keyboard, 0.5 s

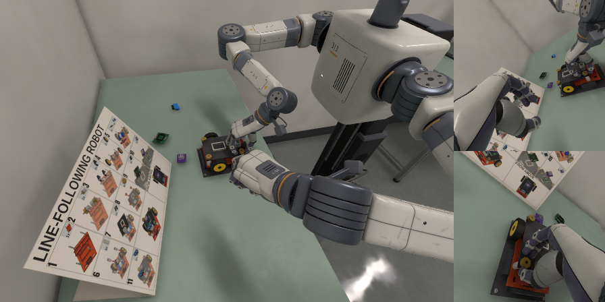R 73 570 536, 0 100 0, -100 0 -4, 24, tips 14 26 124, 23 64 125, 7 66 125, -10 41 58, -22 41 52. L 63 401 282, -21 94 27, 56 34 -75, 26, tips 15 -26 125, 24 -67 125, 7 -67 126, -10 -40 66, -21 -39 60. Base. Camera 657, 3 73 68, 100 -4 0

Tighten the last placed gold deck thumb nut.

R> q39 index 0 1 1 ring 0 0 2 little 1 -1 4 L> x1
